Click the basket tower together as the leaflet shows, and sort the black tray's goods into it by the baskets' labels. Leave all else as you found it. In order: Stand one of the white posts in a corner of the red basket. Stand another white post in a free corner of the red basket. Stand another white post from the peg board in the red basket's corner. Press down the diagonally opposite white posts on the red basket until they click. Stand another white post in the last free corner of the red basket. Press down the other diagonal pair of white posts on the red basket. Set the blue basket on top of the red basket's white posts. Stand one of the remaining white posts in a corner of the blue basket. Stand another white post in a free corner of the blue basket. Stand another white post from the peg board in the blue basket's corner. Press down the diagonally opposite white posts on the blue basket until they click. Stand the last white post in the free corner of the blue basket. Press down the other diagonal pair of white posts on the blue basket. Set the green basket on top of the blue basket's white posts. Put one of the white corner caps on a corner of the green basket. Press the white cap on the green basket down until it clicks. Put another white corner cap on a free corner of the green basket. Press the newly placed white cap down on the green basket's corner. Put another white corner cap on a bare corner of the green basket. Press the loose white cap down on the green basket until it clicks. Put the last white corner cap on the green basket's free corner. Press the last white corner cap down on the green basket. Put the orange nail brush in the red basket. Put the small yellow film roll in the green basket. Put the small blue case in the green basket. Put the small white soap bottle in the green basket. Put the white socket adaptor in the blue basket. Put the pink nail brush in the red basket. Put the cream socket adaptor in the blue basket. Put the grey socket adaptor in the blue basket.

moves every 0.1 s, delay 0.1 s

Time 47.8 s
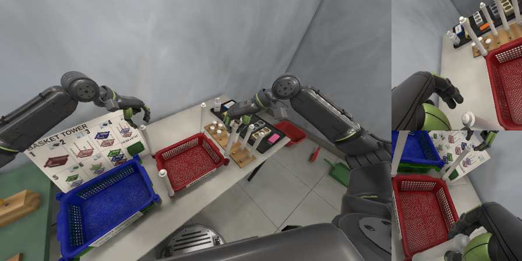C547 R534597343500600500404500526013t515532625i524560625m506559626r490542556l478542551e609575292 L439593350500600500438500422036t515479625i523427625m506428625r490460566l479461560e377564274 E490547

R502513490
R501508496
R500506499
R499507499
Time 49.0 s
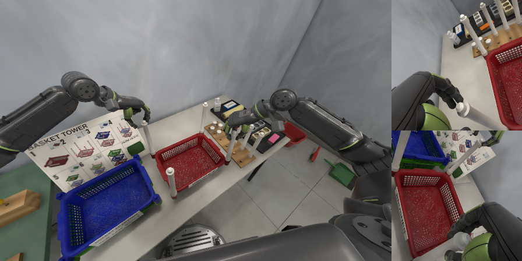C547 R535605340500600501404500526012t515533624i524560625m507560625r490543556l478542551e612576288 L439593351500600500438500421036t515479625i523427625m506428625r490460566l479461560e378564275 E490547

Li501500501
hold
hold
R502501498 Li500501500
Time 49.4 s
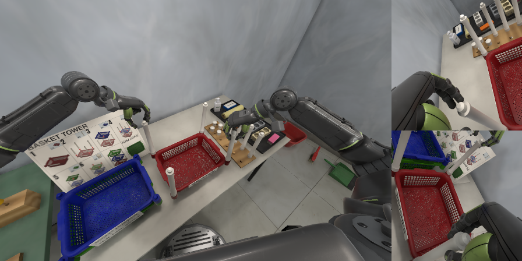C547 R535605340500600501404500526012t515533624i524561626m507560625r490543556l478542551e612576288 L439593351500600500438500422037t515479625i524427626m506428625r490460566l479461560e378564275 E490547

R502495498
R501491499
R499488500
R497484505t501517495i498491497m499490496
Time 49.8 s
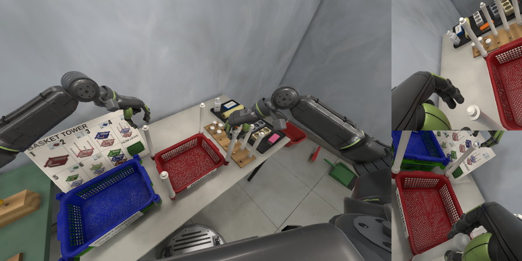C547 R535603339500600500403500526013t515532625i524560625m507560625r490543556l478542551e612575288 L439593351500600500438500421036t515479625i524428626m506428625r490460566l479461560e377564274 E490547

R496485510
R497490508
Rm499491496
hold
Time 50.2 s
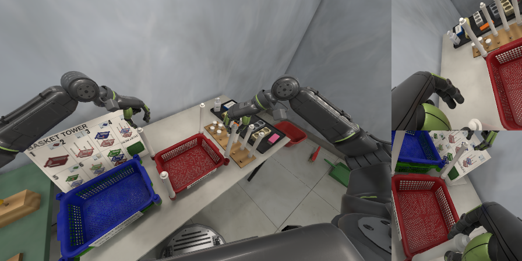C547 R534598343500600500403500526013t515532625i523560625m507559626r490543556l478542551e609575292 L439593350500600500438500421036t515479625i524428626m506428625r490460566l479461560e377564274 E490547

hold
hold
hold
hold
